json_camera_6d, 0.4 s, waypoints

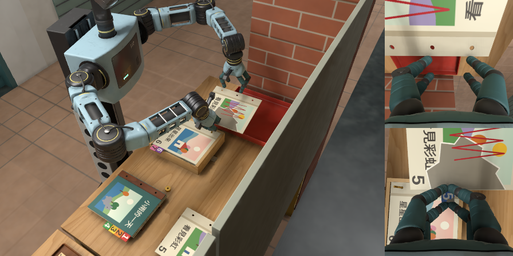R 70 -16 1303, 28 28 92, 87 34 -37, 0, tips 18 -8 131, 19 5 131, -19 5 129, -19 -8 129. L 180 -184 1411, 11 60 79, -86 -34 38, 61, tips 18 39 132, 19 -38 131, -19 -38 131, -19 39 131. Base. Camera 1048, -5 -70 -71
{"right": {"position": [0.070, -0.016, 1.303], "rotation": [0.416, -0.898, 0.147, 0.866, 0.341, -0.366], "gripper": 0.000, "thumb": [0.018, -0.008, 0.131], "index": [0.019, 0.005, 0.131], "middle": [-0.019, 0.005, 0.129], "ring": [-0.019, -0.008, 0.129]}, "left": {"position": [0.180, -0.184, 1.411], "rotation": [-0.493, 0.728, -0.476, -0.862, -0.337, 0.377], "gripper": 0.061, "thumb": [0.018, 0.039, 0.132], "index": [0.019, -0.038, 0.131], "middle": [-0.019, -0.038, 0.131], "ring": [-0.019, 0.039, 0.131]}, "base": [0.000, 0.000, 0.000]}

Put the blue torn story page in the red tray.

{"right": {"position": [0.136, -0.044, 1.338], "rotation": [0.382, -0.919, 0.094, 0.872, 0.325, -0.366], "gripper": 0.000, "thumb": [0.018, -0.007, 0.129], "index": [0.019, 0.001, 0.129], "middle": [-0.019, 0.005, 0.129], "ring": [-0.019, -0.006, 0.129]}, "left": {"position": [0.234, -0.209, 1.430], "rotation": [-0.467, 0.783, -0.412, -0.871, -0.325, 0.369], "gripper": 0.060, "thumb": [0.021, 0.037, 0.131], "index": [0.019, -0.039, 0.132], "middle": [-0.019, -0.039, 0.131], "ring": [-0.019, 0.038, 0.131]}, "base": [0.000, 0.000, 0.000]}
